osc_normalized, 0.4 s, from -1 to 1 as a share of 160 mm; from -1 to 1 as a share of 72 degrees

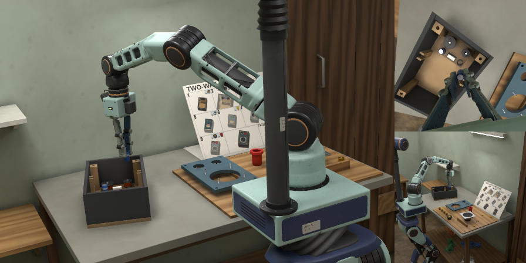R 593 288 162, -1 0 -100, 54 -84 0, 16. Base. Camera -1165 812 796, 87 -39 -31, -43 -90 -7

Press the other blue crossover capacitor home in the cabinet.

[0.003, 0.006, -0.063, 0.003, -0.002, 0.000, 0.90, 0.000, 0.000, 0.000]
